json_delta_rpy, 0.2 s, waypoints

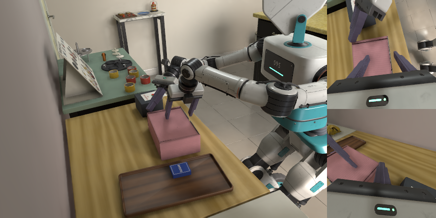R 675 -93 94, 67 53 -52, 55 -83 -12, 0. L 565 -11 89, 13 -41 -90, -99 -7 -11, 92. Base. Camera 777 951 673, -13 -86 -49, -98 20 -8

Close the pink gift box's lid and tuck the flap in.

{"right": {"position": {"x": -6.0, "y": -12.4, "z": -6.3}, "rotation": {"roll": -0.9, "pitch": 0.7, "yaw": 3.3}}, "left": {"position": {"x": -10.8, "y": -17.8, "z": -2.0}, "rotation": {"roll": -0.2, "pitch": 0.4, "yaw": 3.0}}, "base": {"forward": 0.1, "left": 0.0, "turn_left": 0.0}}
